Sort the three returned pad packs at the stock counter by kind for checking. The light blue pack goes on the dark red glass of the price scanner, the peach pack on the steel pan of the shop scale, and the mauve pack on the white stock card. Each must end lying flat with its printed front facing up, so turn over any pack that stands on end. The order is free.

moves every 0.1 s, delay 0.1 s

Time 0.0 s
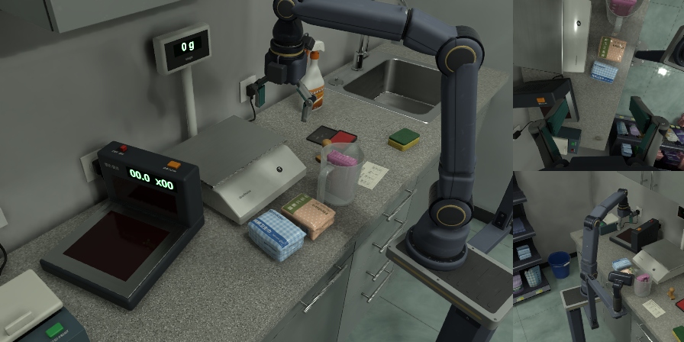C537 R513614444498600508587506451096e585572418

hold
R501504498502496499500
R501511496504491497500
R501520494506487497500
R502527494508484497500
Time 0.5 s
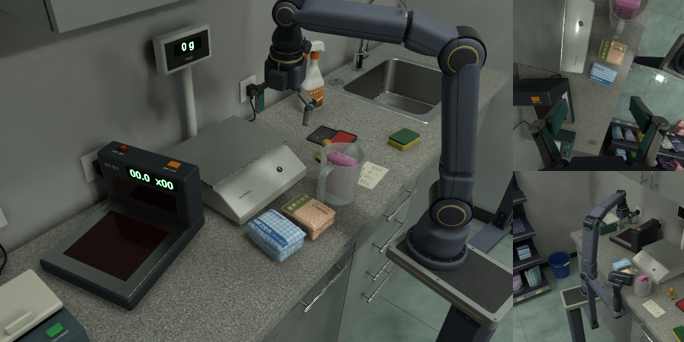C537 R514617443500599512591505459096e585571418

R502531494508483497500
R502532495508483497500
R502532495508484498500
R501532495509484498500
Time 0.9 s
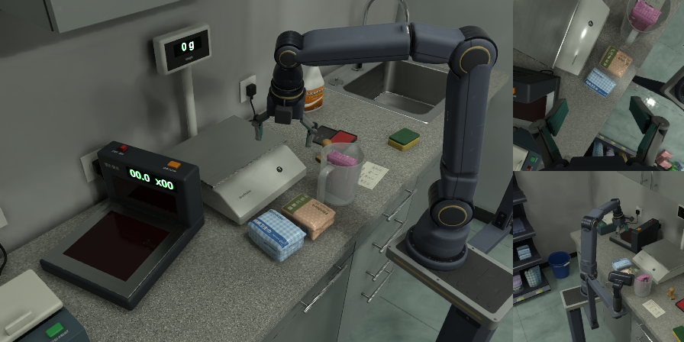C537 R515631441500597524599504484096e588571416

R501532495509484499500
R501532495508483500500
R500532495508483500500
R500532496509484501500
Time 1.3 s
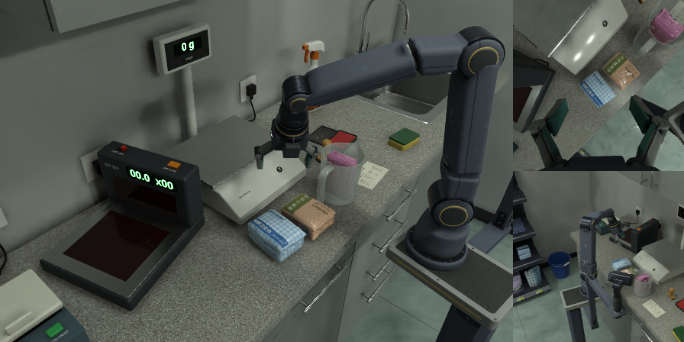C537 R515646439493593536599503510096e590571414

R501533496509484501500
R501533496509484502500
R500532496508484503500
R500532496508483503500
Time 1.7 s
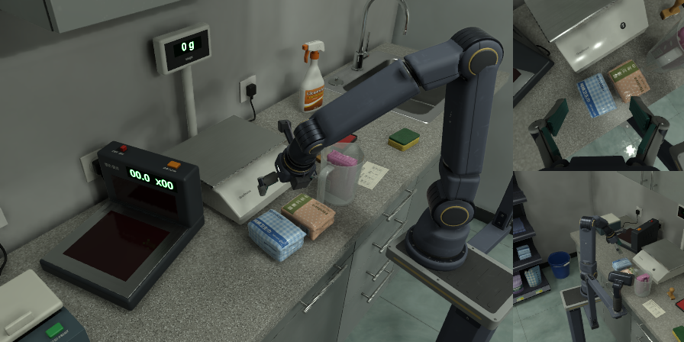C537 R515661437481587546594502535096e589571414

R500532497508483503500
R500531497508484503500
R500528497507486504500
R499524498505487504500
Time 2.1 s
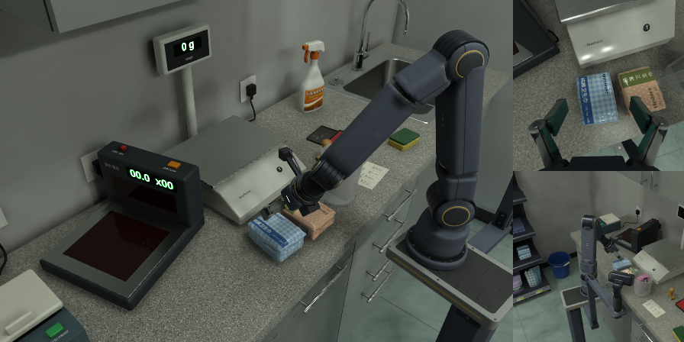C537 R515675435466580550582500557096e583572414

R499520499503491503500
R500515499501496501500
R500510500
hold
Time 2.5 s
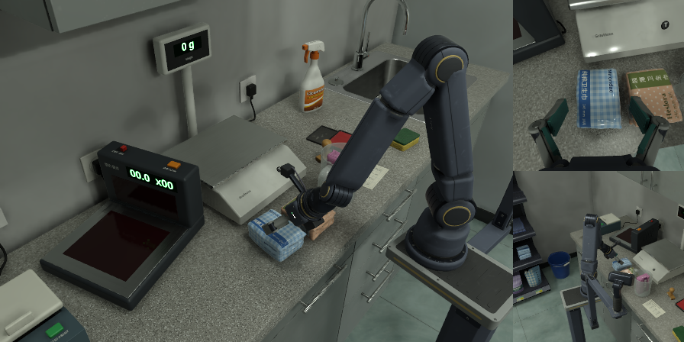C537 R515683435458577548576500566096e576574414

R500501501
hold
hold
R499501500
R498505499
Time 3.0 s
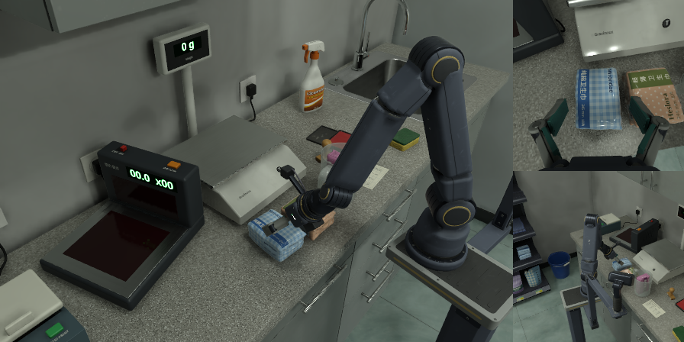C537 R515684435458577548576500565096e574574414

R498510498
R499515498
R499519499
R500521500
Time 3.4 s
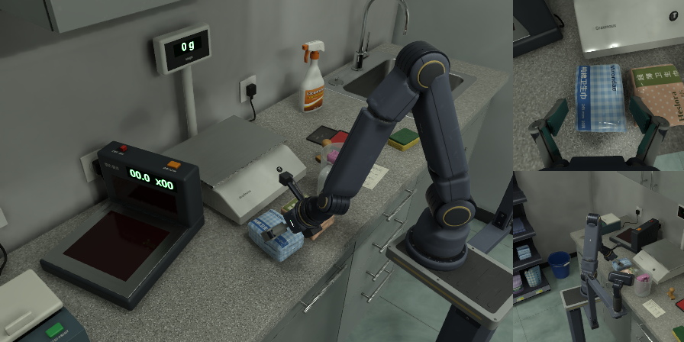C537 R514689434458577548576500565096e569576414

R500520500
R500518500
R500515500
R500508500
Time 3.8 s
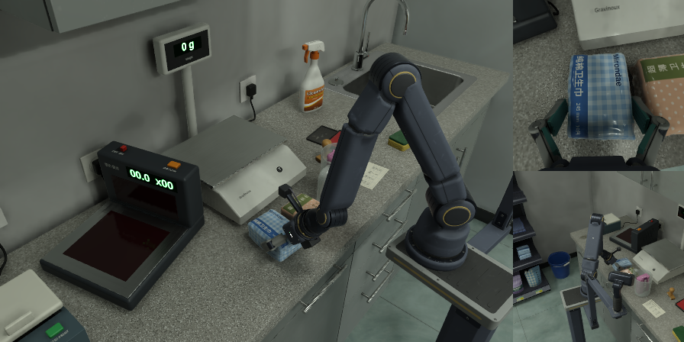C537 R514697434458577549576500565096e559582415

R500502500
hold
R500500500501500500472
hold
R500500500500500500500
